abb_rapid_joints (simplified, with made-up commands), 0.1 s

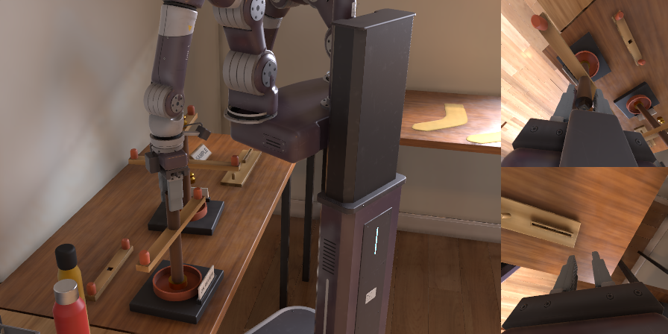R joints 6 37 50 71 -1 22 116, 448 -230 103, 0 0 -100, 85 -52 1, 30. L joints 100 14 26 120 0 20 -27, 10 477 248, 0 0 -100, 96 -29 0, 38. Torso joints 779. Base. Camera -903 1137 856, 64 -63 -43, -70 -71 -1
T_ROB_R: MoveAbsJ [6.1,36.6,50.1,71.3,-0.5,21.7,115.8], v10, fine, tool0;
T_ROB_R: g_MoveTo 29.7;
T_ROB_L: MoveAbsJ [100.0,14.2,26.0,120.2,0.2,19.7,-26.8], v10, fine, tool0;
T_ROB_L: g_MoveTo 38.0;
Set_torso [779.3];
Set_base [0.0,0.0,0.0];

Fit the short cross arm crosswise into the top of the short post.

T_ROB_L: MoveAbsJ [100.1,9.9,22.9,121.4,0.1,25.9,-26.9], v200, fine, tool0;
Set_base [0.1,0.1,0.0];
